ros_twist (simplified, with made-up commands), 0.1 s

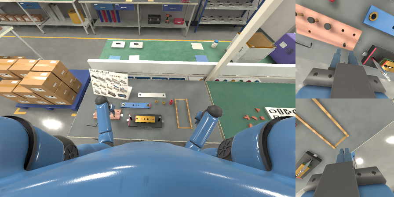R 317 -382 178, 1 0 -100, -57 -82 0, 5. L 416 317 114, -1 0 -100, 13 -99 0, 27. Base. Head 0 60. Camera 97 1 928, 50 0 -87, 0 -100 0

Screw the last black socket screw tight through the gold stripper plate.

right_twist: {linear: {x: 0.000, y: 0.000, z: 0.000}, angular: {x: 0.00, y: 0.00, z: 0.00}}
right_gripper: {position: 0.007}
left_twist: {linear: {x: -0.001, y: 0.007, z: -0.036}, angular: {x: -0.02, y: -0.03, z: 0.25}}
left_gripper: {position: 0.027}
cmd_vel: {linear: {x: 0.000, y: 0.000}, angular: {z: 0.00}}
head: {pan: 0.00, tilt: 0.00}
